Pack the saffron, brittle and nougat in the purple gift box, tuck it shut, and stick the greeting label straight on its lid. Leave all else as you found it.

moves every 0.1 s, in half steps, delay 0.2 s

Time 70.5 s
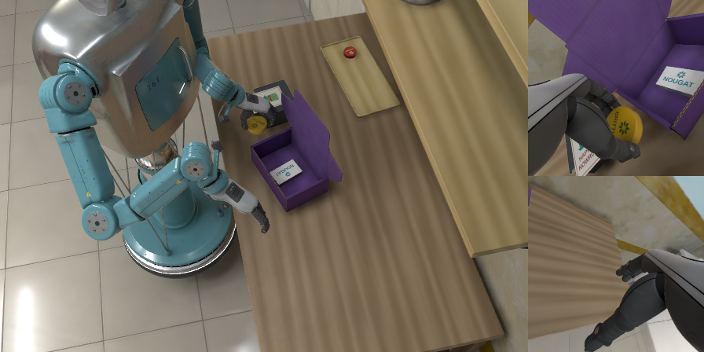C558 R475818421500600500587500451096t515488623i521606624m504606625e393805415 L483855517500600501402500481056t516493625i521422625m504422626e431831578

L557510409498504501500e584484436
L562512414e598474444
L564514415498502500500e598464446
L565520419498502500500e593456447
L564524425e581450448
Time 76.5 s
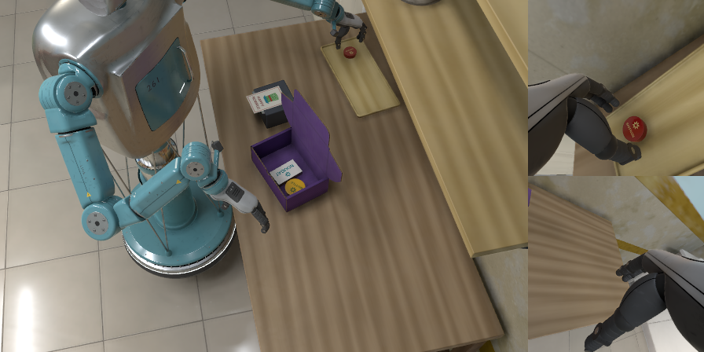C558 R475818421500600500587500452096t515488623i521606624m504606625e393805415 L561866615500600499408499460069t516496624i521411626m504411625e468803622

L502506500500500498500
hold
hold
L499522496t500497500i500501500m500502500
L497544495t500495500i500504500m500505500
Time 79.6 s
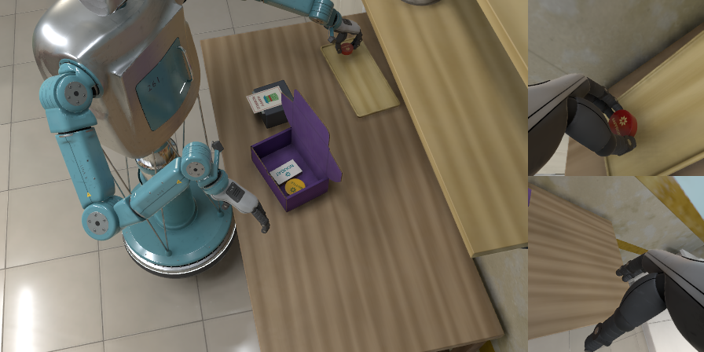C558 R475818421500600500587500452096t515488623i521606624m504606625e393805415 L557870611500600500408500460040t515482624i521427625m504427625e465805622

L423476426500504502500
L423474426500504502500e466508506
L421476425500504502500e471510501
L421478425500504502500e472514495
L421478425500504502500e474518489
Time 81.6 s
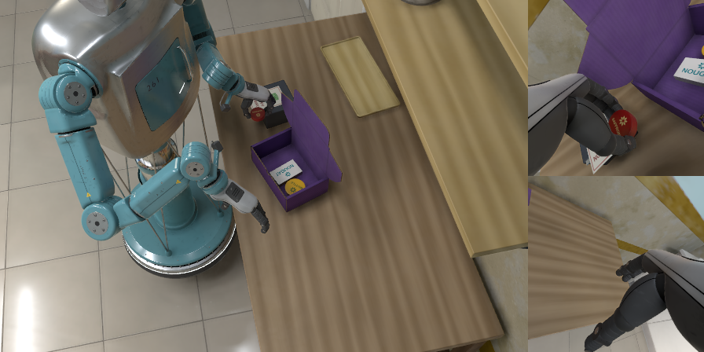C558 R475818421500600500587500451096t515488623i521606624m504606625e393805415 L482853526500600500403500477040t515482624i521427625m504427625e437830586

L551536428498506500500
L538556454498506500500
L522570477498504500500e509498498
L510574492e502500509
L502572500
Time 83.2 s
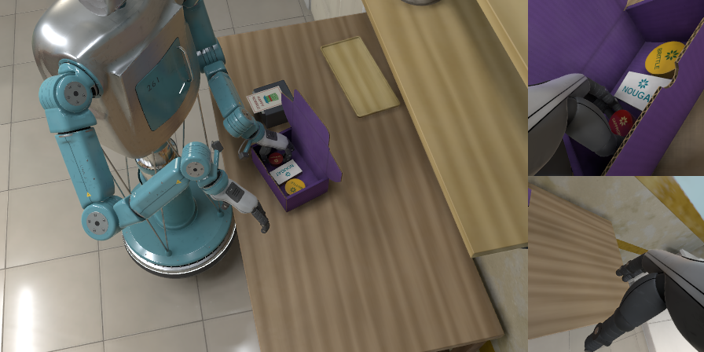C558 R475818421500600500587500452096t515488623i521606624m504606625e393805415 L495879504500600500401500485042t516484625i521427625m504427625e444830569

L500452500t500503500i500497500m500497500
L500436500t500506500i500492500m500492500
L500432498t500504500e514498495
L499442496499506494500
L496454491498512489500m500498500
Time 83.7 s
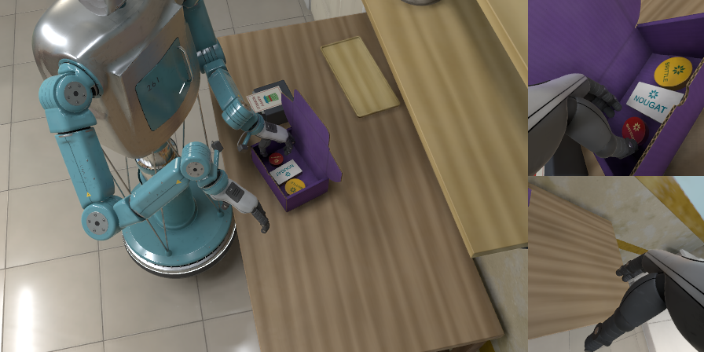C558 R475818421500600500587500452096t515488623i521606624m504606625e393805415 L495868504500600500401500485053t515488625i521420625m504420625e444830569

L493456486498518483500
L491454479497524479500
L490454475497528479500
L490456475497528479500
L488458474497526477500
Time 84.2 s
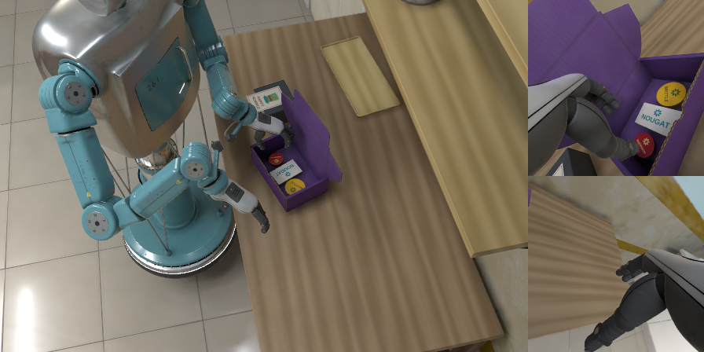C558 R475818421500600500587500452096t515488623i521606624m504606625e393805415 L494853499515599496401516503057t515490625i521417625m504417625e447830572

L488458474495526476500
L488458472495528478500e521496513
L488458472497528479500e526494512
L488460472497528479500e524494512
L488462472495526478500e520494511
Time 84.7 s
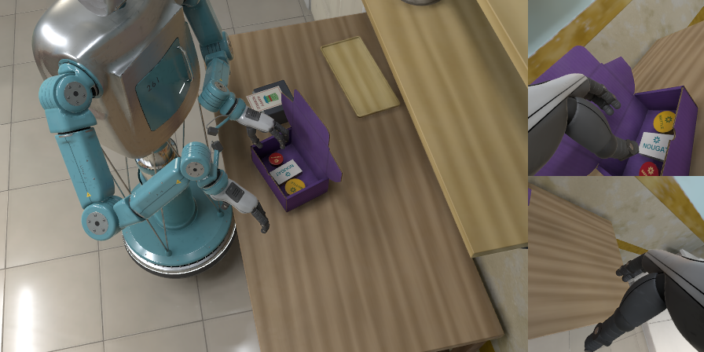C558 R475818421500600500587500452096t515488623i521606624m504606625e393805415 L492842493532594488409535524057t515490625i521417625m504417625e451829574

L490466475496522483500
L492474482497518485500
L496486491498512491500
hold
L500500500
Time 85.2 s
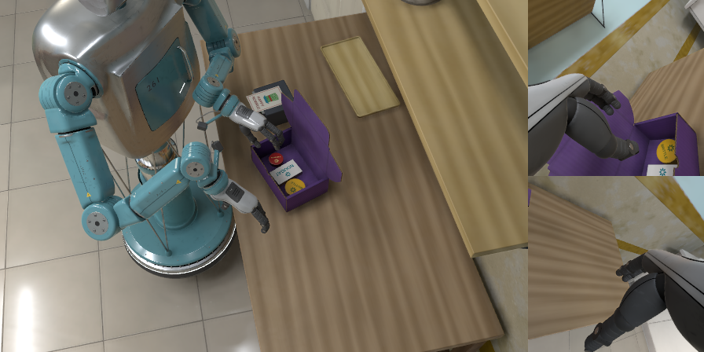C558 R475818421500600500587500452096t515488623i521606624m504606625e393805415 L489833486544587477423550540057t515490625i521417625m504417625e456828577

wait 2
B500497504
B501492512
B501486520
B502481528
B503476535
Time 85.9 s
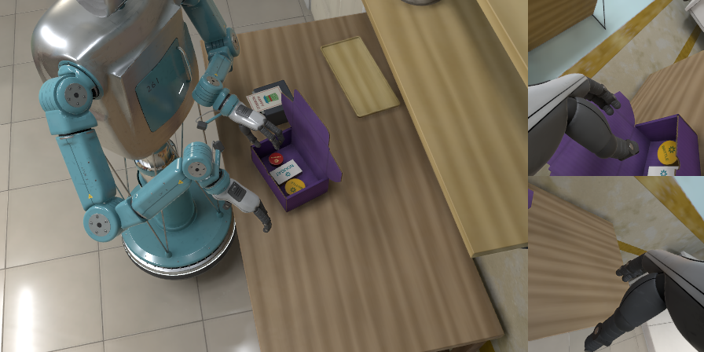C558 R478818421500600500589500455096t515488623i521606624m504606625e395805412 L489833486545587478422550538057t515490625i521417625m504417625e453827576

B504471543
B505467550
L500500498 B505463556
B506459561
B507455566
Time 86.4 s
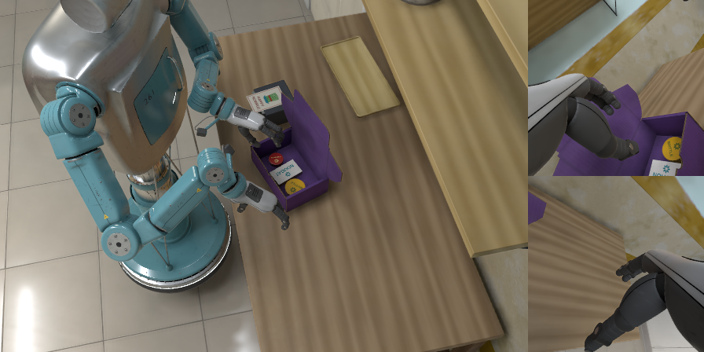C558 R489818422500600500596500471096t515488623i521606624m504606625e410805398 L489833488548587486417550524057t515490625i521417625m504417625e438827570

B508452570
B508450574
B508449577
B509447579
B509446580
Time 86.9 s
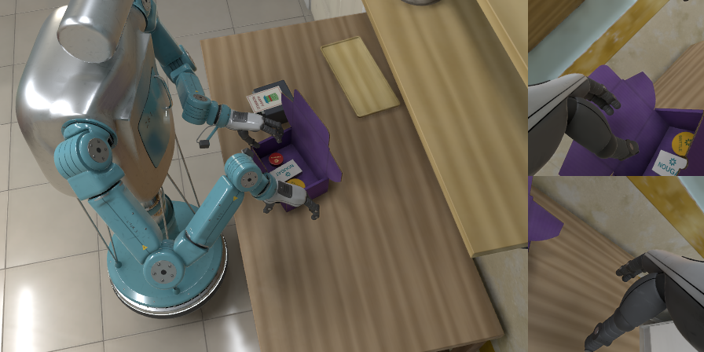C558 R505818425500600500600500495096t515488623i521606624m504606625e431805385 L489833489550587498413550503057t515490625i521417625m504417625e422827558

B509446580
B509447579
B509448578
B509449576
B508451573
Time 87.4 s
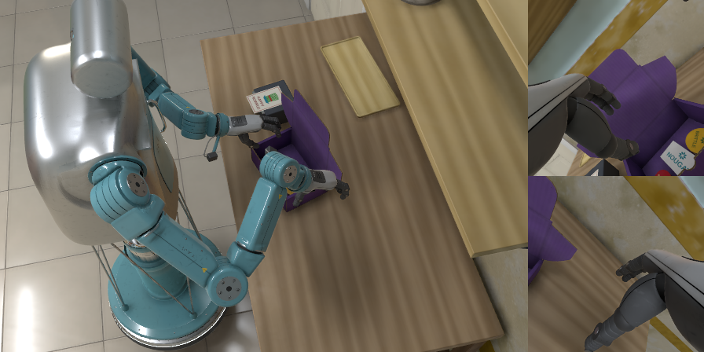C558 R523818435500600500597500526096t515488623i521606624m504606625e465805374 L489833491548587514417550476057t515490625i521417625m504417625e403827536

B507454569
B506457565
B506460560
B505463554
B505468547
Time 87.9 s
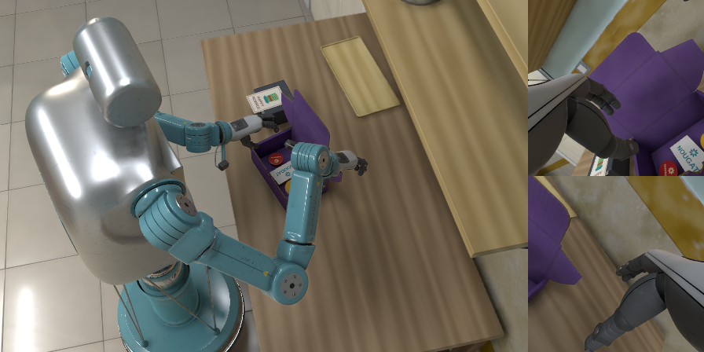C558 R537818449500600500585500553096t515488623i521606624m504606625e503805374 L487833493542587527427550453057t515490625i521417625m504417625e392827508

B504473540
B503478533
B502483526
B501488518
B500494509
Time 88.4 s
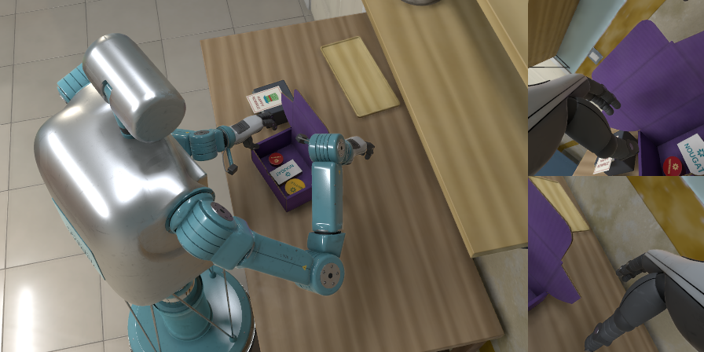C558 R543818458500600500576500565096t515488623i521606624m504606625e520805379 L487833493537587533435550443057t515490625i521417625m504417625e390827494

hold
hold
hold
hold
hold
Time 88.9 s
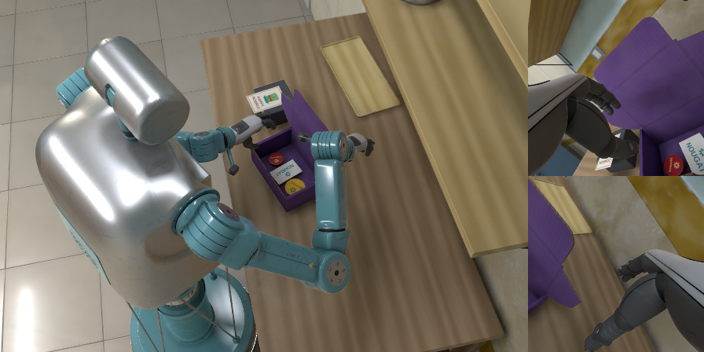C558 R543818459500600500575500566096t515488623i521606624m504606625e521805379 L486833494537587534436550442057t515490625i521417625m504417625e390827493

Rt515509502i501506498m500502500
Rt545536498i502518491m500514497
Rt559566481i504527484m500523494
Rt541586461i504530477m500535485
Rt502582453i503520483m500529483
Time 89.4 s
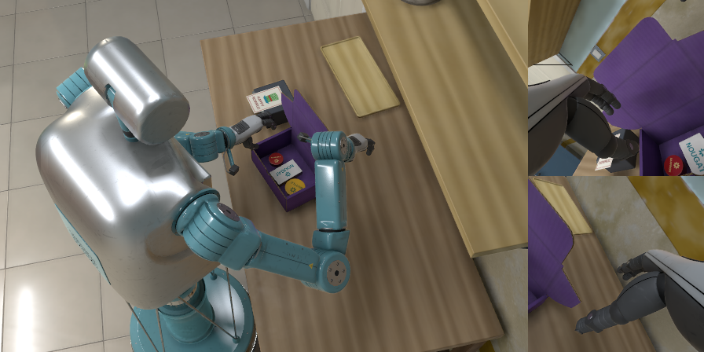C558 R543818459500600500575500566093t546507625i522616620m504615624e521805379 L487833494537587534436550442057t515490625i521417625m504417625e390827493

Rt481555467i502511489m500519487
Rt480528482m500511490
Rt491509494
Rt494503500i501503496 L502498500t500502500i500498500m500498500
R500504500509496506500i500503496 L517478504503504495500t500507500i500493500m500492500
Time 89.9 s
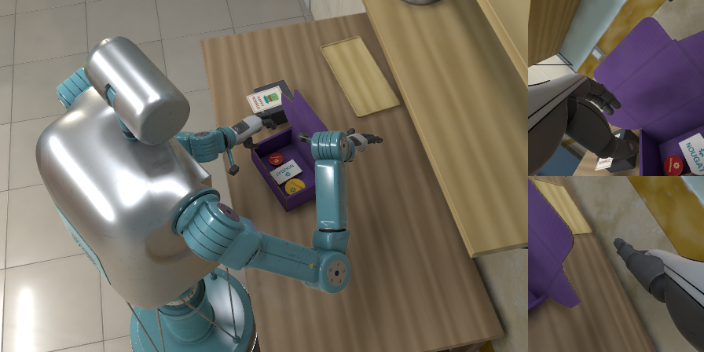C558 R543818459500600500575500566028t560602574i526640602m504651604e521805379 L487833494537587534436550442057t515490625i521417625m504417625e390827493

R501506502520492511500t497501501 L535454507509508488500i500493500m500493500
R503508503527490515500 L553436509513512482500
R503508503531488516500t501500499 L563428513515516481500
R503510503531488516500 L572436518515516479500e547478534
R503510503531488516500t499500500 L578450519513516479500e545476534
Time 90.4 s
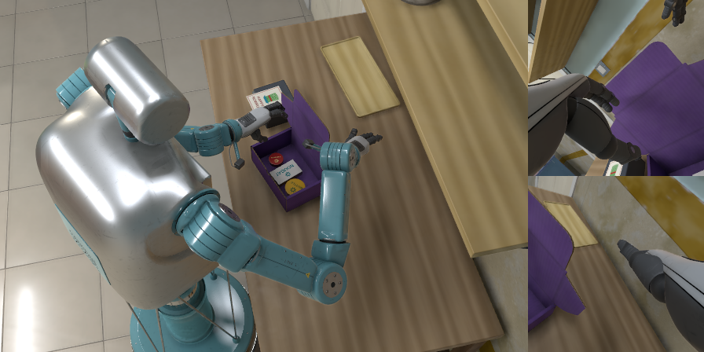C558 R543819460489598518570495571028t556604575i526640601m504653602e518808371 L498820496549579537438562452071t515496625i521410625m504410625e397825496

R503510503532490514500t499500500 L581482522513514481500e536480523
R503512503532490514500 L583512524513514481500e528486513
R503512505532490514500 L565532520512512484500e516492504
R503512505534492512500 L542540514509508490500e506498499
R501512504535492510500 L521544507504506493500
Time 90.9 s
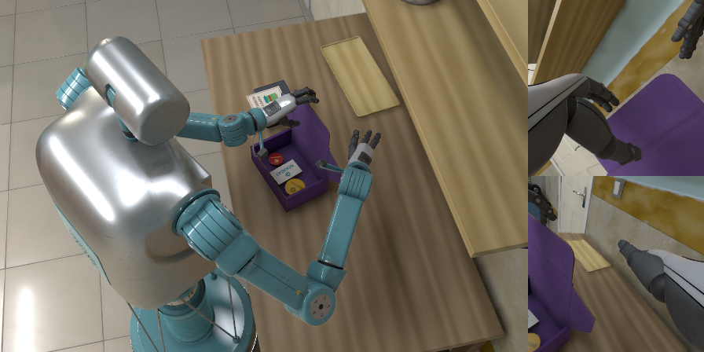C558 R543821462475588541564483575028t555604574i526640601m504653602e512812364 L518816501565565538444576467071t515496625i521410625m504410625e406821502

R501514506535494510500 L508544502
R502514507535496510500 L498532500503500495500
R502516507535496510500 L493514496507500489500
R500516508535498510500 L485508492511500482500
R500516508535502510500 L482510491514498475500
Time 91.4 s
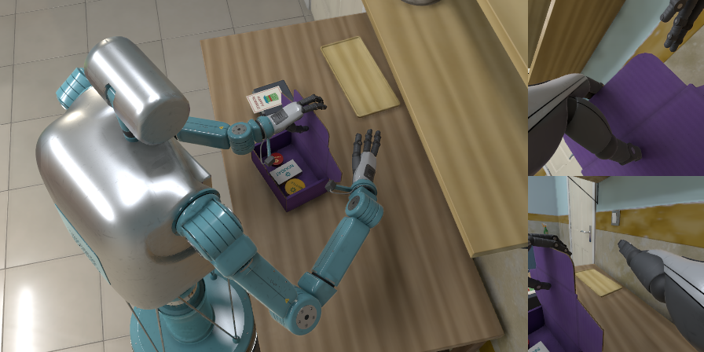C558 R543824464464567565562466570028t556604574i526640601m504653602e504817361 L522824502571559539449581472072t515496625i521409625m504410625e405822500

R500516510533506510500 L482510491516498469500i500502500
R500518510533508510500 L485510492518500469500
R501520513531512510500 L487512495518500469500i500504501
R499520512528518513500 L487514495517500471500
R497520514525522516500e445522532 L483522492515500473500t499500500
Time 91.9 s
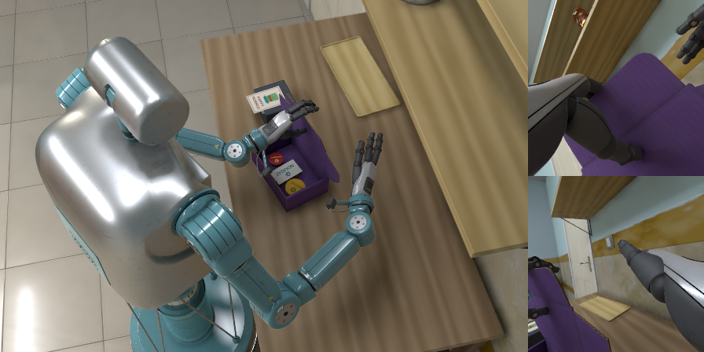C558 R543827468463538585570451552028t556604574i526640601m504653602e490826370 L517825500583531546473595485073t515497625i521407625m504410625e402824497

R497518514520524517500e452516521 L480530489514500477500i500505501
R497518512514526520500e458510512 L482538489510500484500
R497516512511526521500e459508507 L485540492506500491500i499505501
R497514512509526523500 L489542495
R497514512505526524500 L492542498
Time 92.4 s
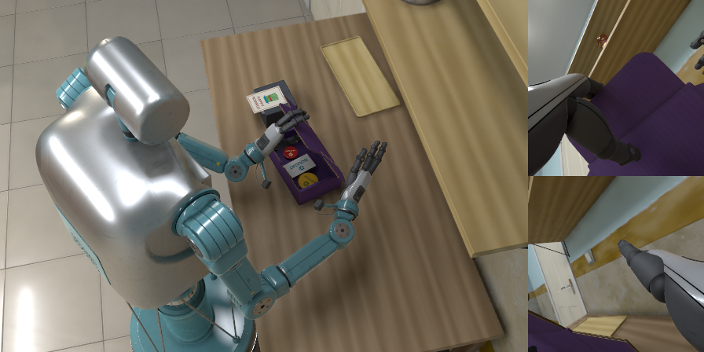C558 R543831471478518596585456528028t556604574i526640601m504653602e479829375 L514830498587512548490599494071t515497624i521410626m504410625e404824495

R497512512502524525500 L496538499i500502500
R497512512502522527500 L498528500
R497510512501522529500 L500498500t501500500i501501499
R498508510501522529500 L500466500497500503500i501500499
R498506508503520530500 L507444506496500509500i500499500
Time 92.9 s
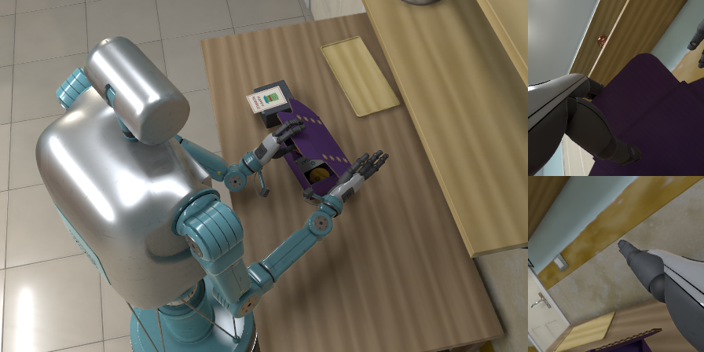C558 R543834475499511599598481504028t556604574i526640601m504653602e471831374 L512838497587511548490599495070t515497624i521413626m504410625e407824492

R498510508501518531500 L513436507493500511500i500498500
R500512508501518531500 L507442504494500509500i500498500
R500512508499516531500 L498456500496500507500
R499508506499510520500 L489470502493502502500i500499500
R500502502 L486478505486504499500
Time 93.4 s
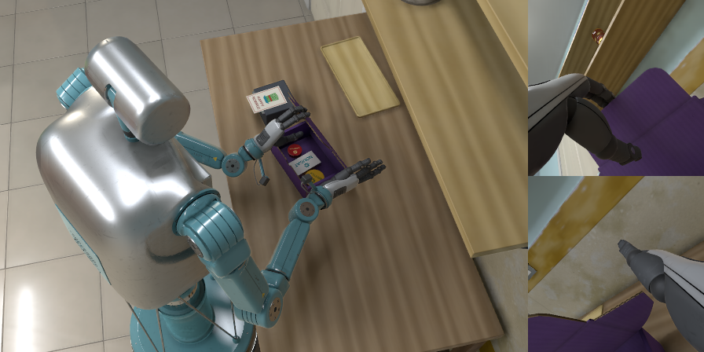C558 R543837477512511599599507488028t556604574i526640601m504653602e483828367 L514825498586520547483598490071t515496625i521411625m504410625e401824497

L483484512476506498500
L480486524468508496500
Ri501503496 L479488528464510495500
L480490530464510497500
L482494531464510497500
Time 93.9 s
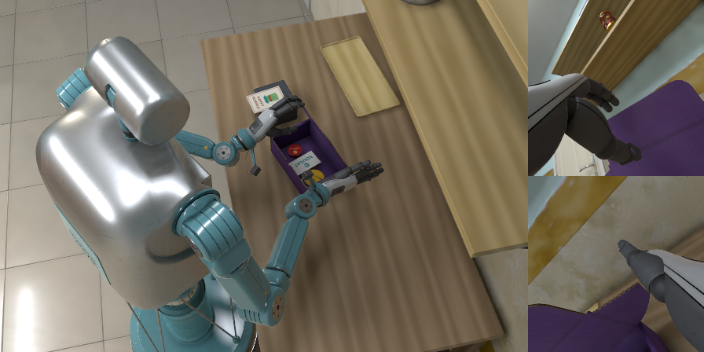C558 R543837477514512598598513485028t556604574i526640601m504653602e485827368 L509820502589529535482593468071t515496625i521410625m504410625e393824500

L482498533464510497500
L485502535464510497500e475488527
L487504536464510495500e479486528
L491506535466508496500
L494512534466508498500
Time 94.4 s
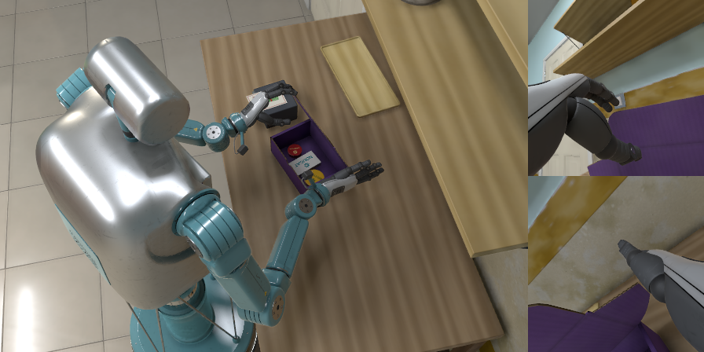C558 R543837477514512598598512485028t556604574i527640601m504653602e485827368 L505820509592536517480580443071t515496625i521410625m504410625e386823505

L494516534464510497500
L496516534464510497500
L498518534463508499500
L498520533464508497500
L497522530464508497500
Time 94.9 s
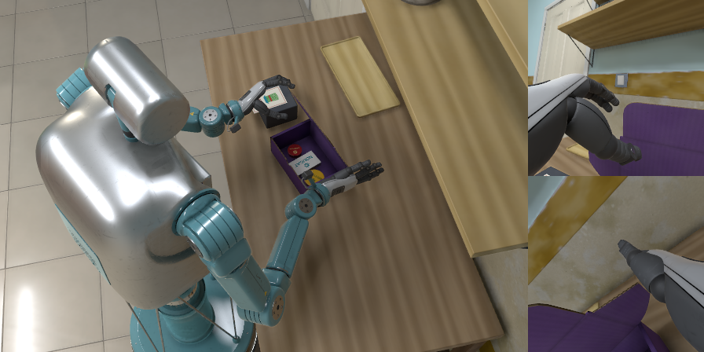C558 R543837477514512598598512485028t556604574i527640601m504653602e485827368 L504824518593536495475554420071t515496625i521410625m504410625e381819511

L497522530466508498500
L497522530466508498500
L495524530464508497500e493502494
L493524527464508497500e494510484
L494528525464508497500e495508486
